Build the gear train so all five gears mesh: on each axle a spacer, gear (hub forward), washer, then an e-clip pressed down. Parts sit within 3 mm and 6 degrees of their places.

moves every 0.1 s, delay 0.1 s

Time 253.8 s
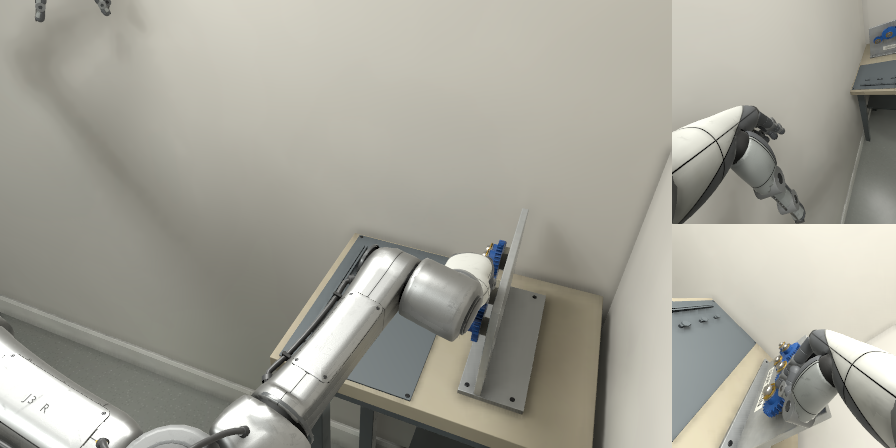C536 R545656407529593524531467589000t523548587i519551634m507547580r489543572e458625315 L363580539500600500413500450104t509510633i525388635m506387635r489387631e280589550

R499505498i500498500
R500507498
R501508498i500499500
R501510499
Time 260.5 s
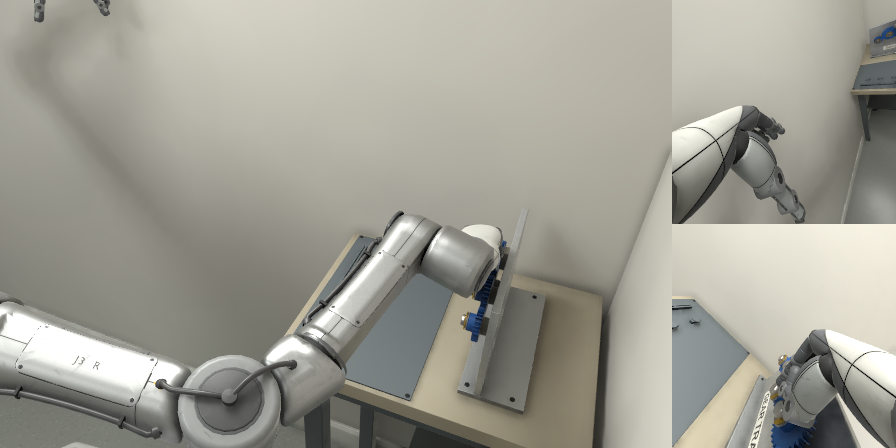C536 R554660431530592525530466589000t523548586i518557636m507547580r489543572e467630340 L362580540500600500413500450104t509510633i525388635m506387635r489387631e279589550

hold
Ri503484494
hold
R503512492t500499501i501483494
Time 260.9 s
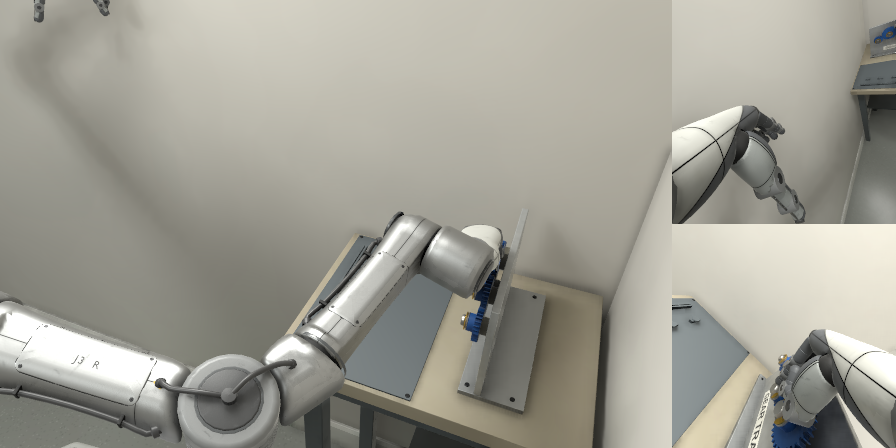C536 R555660431530592525530466589000t523549586i519557636m507547580r489543572e467630340 L362580540500600500413500450104t509510633i525388635m506387635r489387631e279589550

Ri501484494
R504513491t500498501i502482493
R504515490i503482493
R504518490i503481493
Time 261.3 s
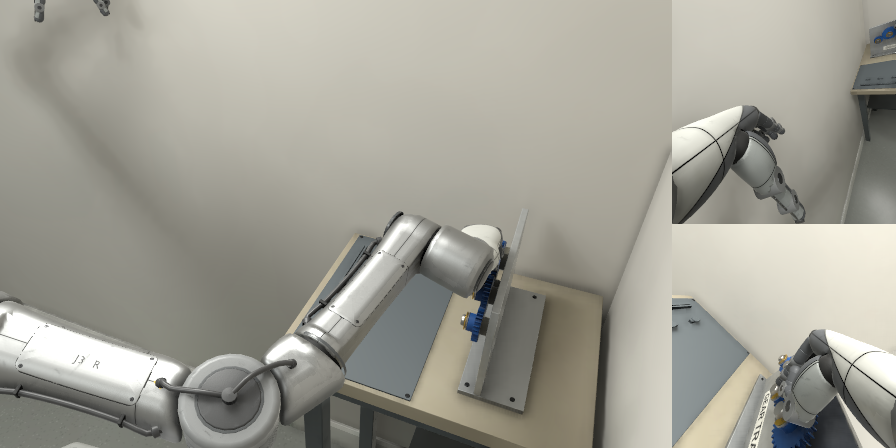C536 R555660431530592525530466589000t523548587i518555636m507547580r489543572e467630340 L362580540500600500413500450104t509510633i525388635m506387635r489387631e279589550

R505520489
Ri504481492
R505520489i504480492
Ri504479491
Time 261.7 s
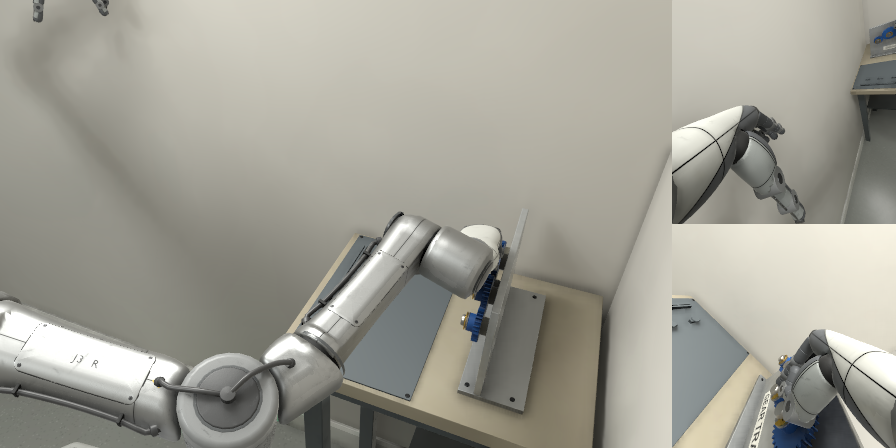C536 R554660432530592526530465589000t523548587i518556636m507547580r489543572e467631340 L362580540500600500413500450104t509510633i525388635m506387635r489387631e279588550

Ri504478491
Ri505477490
R504516491
R502511495i505477490
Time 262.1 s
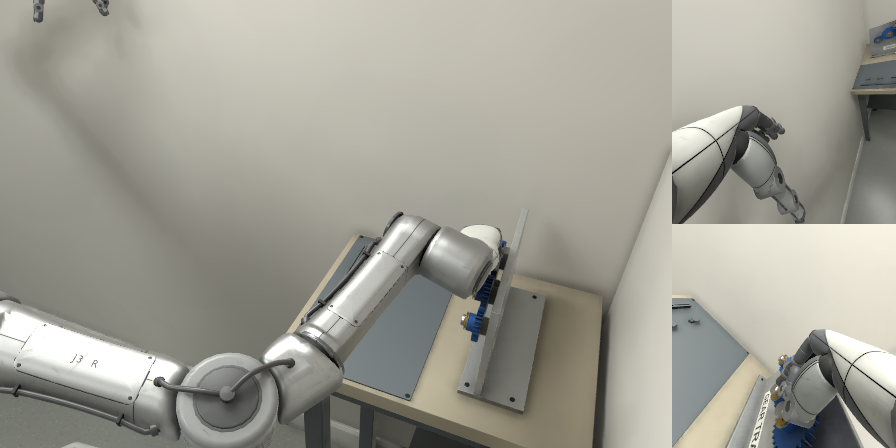C536 R554660432530592526530465589000t523548587i518556636m507547580r489543572e467631340 L362581540500600500413500450104t509510633i525388635m506387635r489387631e279588550

R500506498i505477490
R498501500i505477490
R496495500e502493501
R495490498t500501500
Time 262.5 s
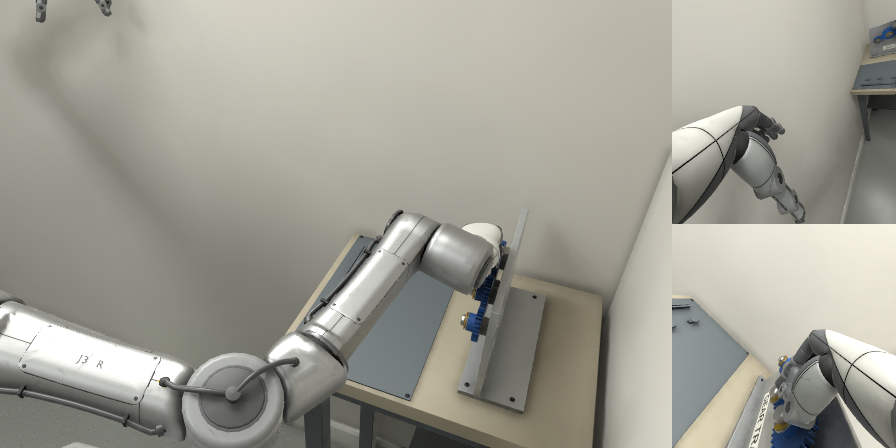C536 R555659433530592525531466589000t522547587i519551634m507547580r489543572e467630341 L364580540500600500413500450104t509510633i525388635m506387635r489387631e280589550

R497485495i504484491
R500482494i500499499
R501487495i499505502
Ri499507504
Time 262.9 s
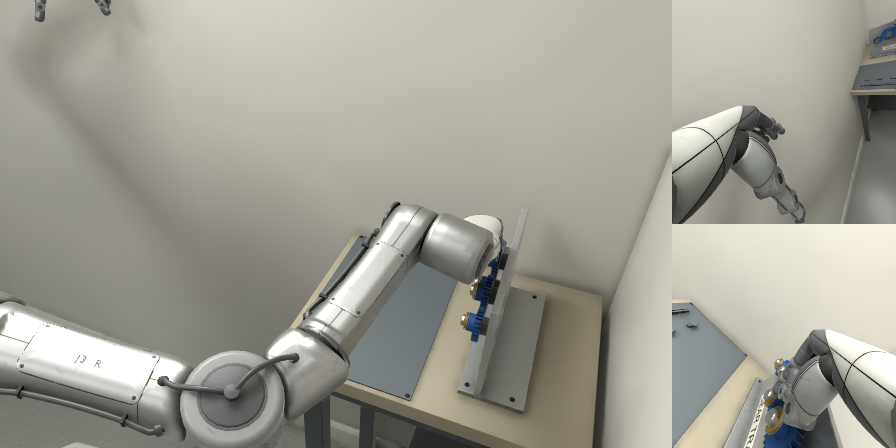C536 R554654431529593524531467589000t522546587i521539629m507547580r489543572e468627339 L363580539500600500413500451104t509510633i525388635m506387635r489387631e280589550

Ri499507503
Ri499505502
Ri499505502
R499502497i499503501
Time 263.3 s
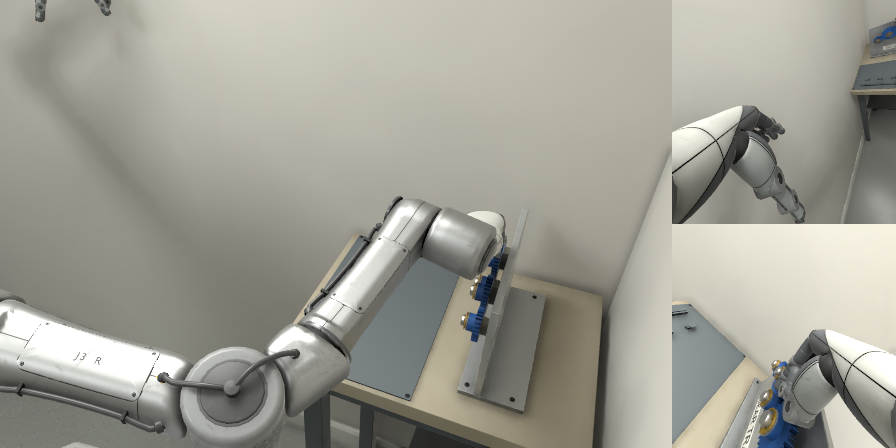C536 R554653431529593524531467589000t522548587i519548633m507547580r489543572e468626339 L363580539500600500413500450104t509510633i525388635m506387635r489387631e280589550

R500505494i500502501
R501507494
R501507496
R500506498
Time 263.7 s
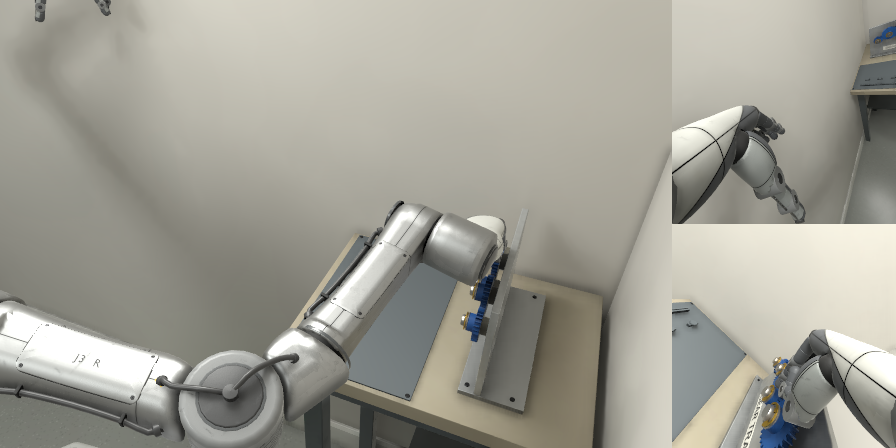C536 R555655430529593524531467589000t522548587i519552635m507547580r489543572e467627339 L363580539500600500413500450104t509510633i525388635m506387635r489387631e280589550

R500505499
R500504499
R500505498
R500507498i499500500
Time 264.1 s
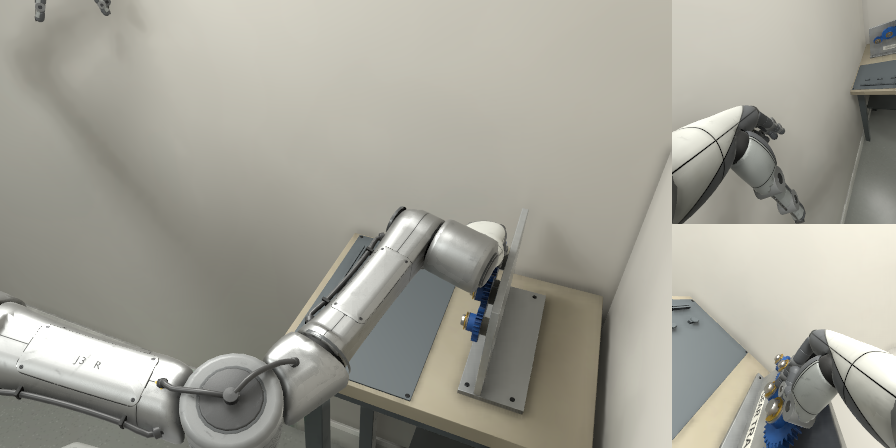C536 R555657430529593524531467589000t522548587i519552635m507547580r489543572e467628339 L363580539500600500413500450104t509510633i525388635m506387635r489387631e280589550

R500509498499500501500
R501510498
R502512498
R502512499i500498499
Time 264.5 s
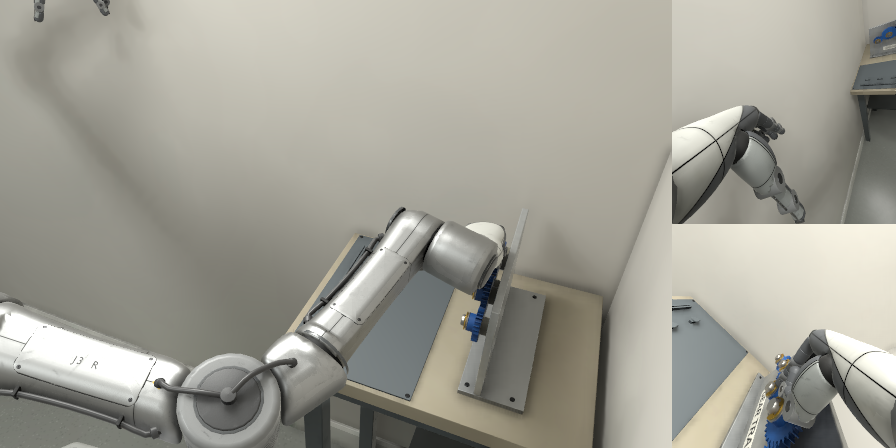C536 R555657429529593524531467589000t522548587i518553635m507547580r489543572e467628339 L363580539500600500413500450104t509510633i525388635m506387635r489387631e280589550

R502512498i500498499
hold
Ri499500500
Ri500501500
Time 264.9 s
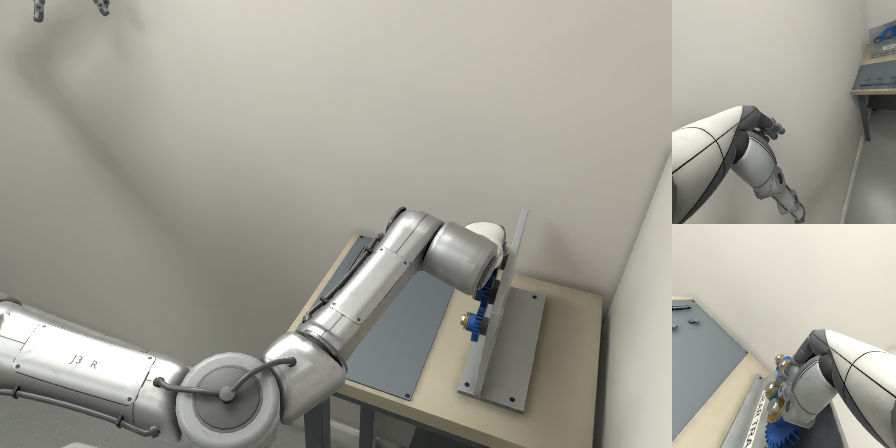C536 R555657430529592525530467589000t522548587i518553635m507547580r489543572e467628339 L362580540500600500413500450104t509510633i525388635m506387635r489387631e279589550

R501509498i500499500
R501504499
R500499500i500499500
R499494500i500497499
R500488504
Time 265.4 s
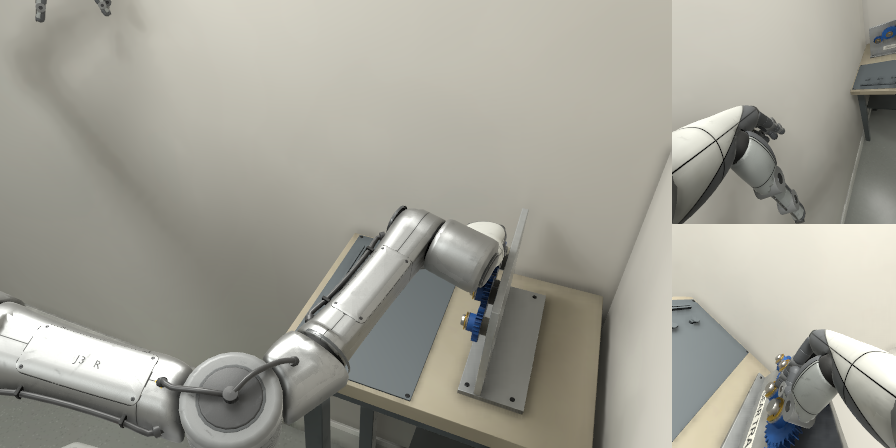C536 R555657430528593524531468590000t522548587i519552635m507547580r489543572e467628339 L363580540500600500413500450104t509510633i525388635m506387635r489387631e279589550

R502482509i500499500
R504481516i500501500
R507483522
R508489522
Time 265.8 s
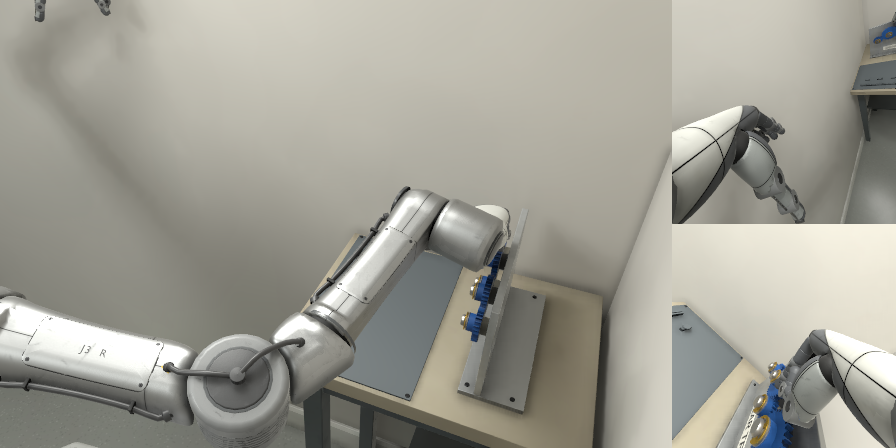C536 R557651434528593524531468590000t522548587i519550634m507547580r489543572e469625343 L363580539500600500413500450104t509510633i525388635m506387635r489387631e280589550

R507495518
R503499510
hold
hold
